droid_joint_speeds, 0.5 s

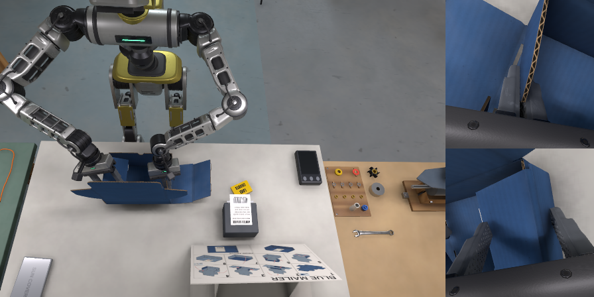R joints 67 41 -86 101 62 -55 67, 495 -95 73, 34 33 -88, 0 -94 -35, 68. L joints 72 27 -101 94 48 -72 89, 492 106 23, 38 9 -92, 18 -98 -2, 3. Torso joints 439. Base. Camera 937 195 1176, -47 10 -88, 4 100 9

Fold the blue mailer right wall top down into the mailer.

[0.00, 0.00, 0.00, 0.00, 0.00, 0.00, 0.00, 0.38, -0.01, -0.01, 0.00, -0.06, 0.00, 0.03, -0.03, 0.95, 0.000, 0.000, 0.000, 0.000]
